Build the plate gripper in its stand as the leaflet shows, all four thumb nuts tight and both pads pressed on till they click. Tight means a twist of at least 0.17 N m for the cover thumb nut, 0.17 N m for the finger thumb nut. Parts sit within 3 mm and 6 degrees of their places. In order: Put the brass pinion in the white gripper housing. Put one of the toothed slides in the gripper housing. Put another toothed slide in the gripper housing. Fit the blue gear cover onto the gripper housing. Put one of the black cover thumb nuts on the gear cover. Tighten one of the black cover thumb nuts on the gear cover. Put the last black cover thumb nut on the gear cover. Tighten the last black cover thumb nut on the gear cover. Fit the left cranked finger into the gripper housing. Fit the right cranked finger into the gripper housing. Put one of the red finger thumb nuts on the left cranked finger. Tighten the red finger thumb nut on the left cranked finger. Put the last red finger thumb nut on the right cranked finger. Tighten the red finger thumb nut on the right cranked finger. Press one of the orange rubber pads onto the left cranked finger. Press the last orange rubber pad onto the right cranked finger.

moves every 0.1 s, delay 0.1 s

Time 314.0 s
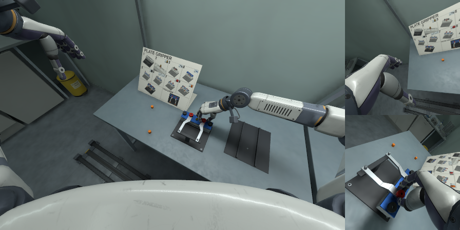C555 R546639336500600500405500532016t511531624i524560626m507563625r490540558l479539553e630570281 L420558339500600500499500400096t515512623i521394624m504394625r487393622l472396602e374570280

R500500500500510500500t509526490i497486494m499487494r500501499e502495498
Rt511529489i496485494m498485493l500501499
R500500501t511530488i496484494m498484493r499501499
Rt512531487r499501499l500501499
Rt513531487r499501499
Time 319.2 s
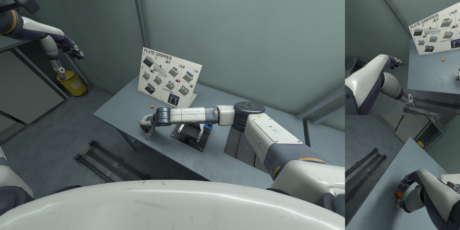C555 R468657329500600500412500547027t515526624i524568625m506568625r490541566l479539560e572594311 L420559339500600500499500400096t515512623i521394624m504394625r487393622l472396602e374570280

hold
hold
Rt500505500i500495500m500496500
hold
Rt500505500i500494500m500495500
Rt500504500i500494500m500495500
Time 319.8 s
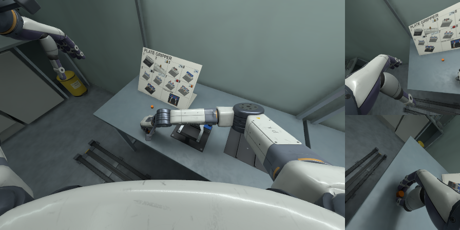C555 R468658329500600500412499547019t515530624i524563626m506564625r490541566l479539560e572595311 L420559339500600500499500400096t515512623i521394624m504394625r487393622l472396602e374570280

Rt500503500i500494500m500495500
Rt500504500i500494500m500495500
Rt500499500i500499499m500495500
Rt501506498i499496498m500498499l500500499
Rt502513496i498494498m500496498r500500497l500500497
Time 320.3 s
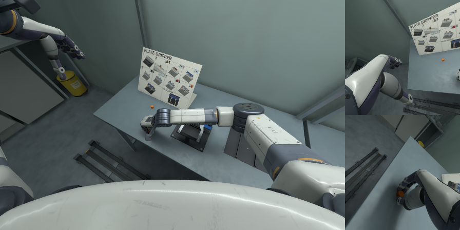C555 R468658329500600500412499547012t514531625i524558626m506558626r490541566l479539560e572595311 L420559339500600500499500400096t515512623i521394624m504394625r487393622l472396602e374570280

Rt502514496l501500497
Ri499494498r500500497
R500497500i499493498m499495498r500500497l501501498
R501493500t501511497l501500498
R506484499500499500500r500500497l500500498
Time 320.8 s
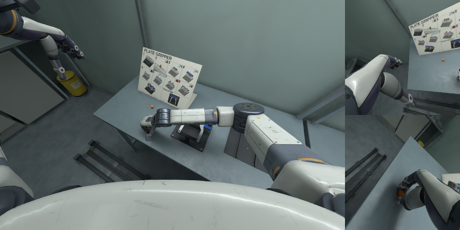C555 R469657329500600500412499547010t515533624i524558626m506559625r490541562l479540556e572595311 L420559339500600500499500400096t515512623i521394624m504394625r487393622l472396602e374570280

R513475498500498500500r500500497l500500498e515482506
R526472496500496500500
R537474494500494500500t501512496i498493497r500501497l500501498
R544476492499492500500t501514496i498492497m500495497l500501498
R545476492499492500500t502515495i498491497m500494497
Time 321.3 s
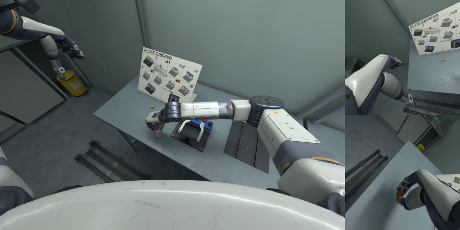C555 R480645327499600501409499541010t515534624i524558626m506558625r490541558l479540553e583587312 L420559339500600500499500400096t515512623i521394624m504394625r487393622l472396602e374570280

R545476492500492499500t502516495i498491497m500493497r500501499l500501499
R544476492500492499500l500501499e542471487
R544476493499492500500r499501499
R543478493499492500500r499501499
R536485494499493500500
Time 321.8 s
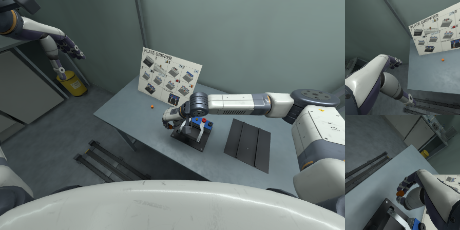C555 R505632323499600501404499527009t514534624i524558626m506558625r490542556l478542551e609572304 L420559339500600500499500400096t515512623i521394624m504394625r487393622l472396602e374570280

R526493496500495500500
R513498498
Rt501511497i499493497m500496498
R500500500499500499500
hold
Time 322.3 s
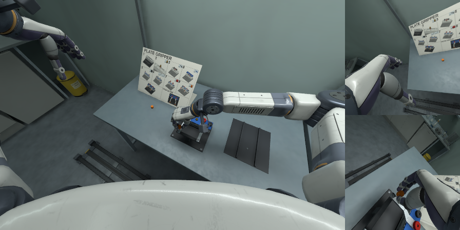C555 R512630322499600501403499523009t514534624i524558625m506558625r490543556l478542551e615569299 L420559339500600500499500400096t515512623i521394624m504394625r487393622l472396602e374570280

Ri498494498
R501502500
R500504500
R500506500
R500506499
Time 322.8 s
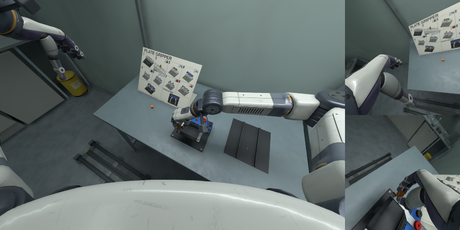C555 R512631322500600500403500523010t514534624i524558625m506559625r490543556l478542551e615569299 L420559339500600500499500400096t515512623i521394624m504394625r487393622l472396602e374570280

R500506499
R500506499
R500506499
R500506500
R500506500
